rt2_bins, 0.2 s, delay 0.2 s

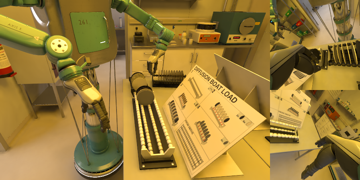R 487 -274 212, 0 0 -100, 100 0 0, 96, tips 15 -12 123, 21 106 124, 4 106 125. L 357 235 174, 1 14 -99, 4 99 14, 7, tips 15 -35 124, 21 -57 125, 4 -58 125. Base. Camera 818 -456 517, -57 65 -50, 75 66 1

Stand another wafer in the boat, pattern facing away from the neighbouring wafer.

0 128 128 128 128 128 128 0 128 128 128 128 128 128 128 128 128 120 150 129 127 128 99 236 128 128 128 128 128 128 128 128 128 128 128 128
